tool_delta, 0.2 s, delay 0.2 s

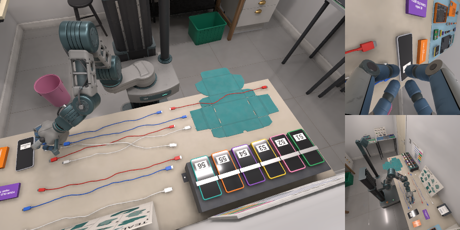R -542 753 290, -74 64 -19, -61 -54 58, 20, tips 0 -20 158, 19 0 157, 0 19 157, -19 0 157. Base. Camera 1668, 2 86 50, 100 -2 0

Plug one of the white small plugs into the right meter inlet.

R464515508498499500499t500500500i500500500m500500500r500500500 B500500500
